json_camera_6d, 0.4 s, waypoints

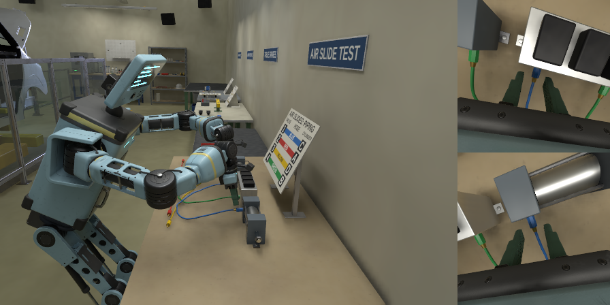R 28 186 1225, 20 94 29, -5 31 -95, 34. L 17 107 1487, 18 93 32, 10 30 -95, 34. Base. Camera 634, 3 -95 -30
{"right": {"position": [0.028, 0.186, 1.225], "rotation": [0.979, -0.173, -0.112, -0.055, 0.305, -0.951], "gripper": 0.034}, "left": {"position": [0.017, 0.107, 1.487], "rotation": [0.978, -0.204, 0.041, 0.103, 0.301, -0.948], "gripper": 0.034}, "base": [0.000, 0.000, 0.000]}

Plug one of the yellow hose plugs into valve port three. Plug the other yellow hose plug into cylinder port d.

{"right": {"position": [-0.013, 0.168, 1.214], "rotation": [0.916, -0.079, -0.393, -0.357, 0.283, -0.890], "gripper": 0.034}, "left": {"position": [-0.008, 0.069, 1.528], "rotation": [0.925, -0.277, 0.261, 0.339, 0.290, -0.895], "gripper": 0.034}, "base": [0.000, 0.000, 0.000]}
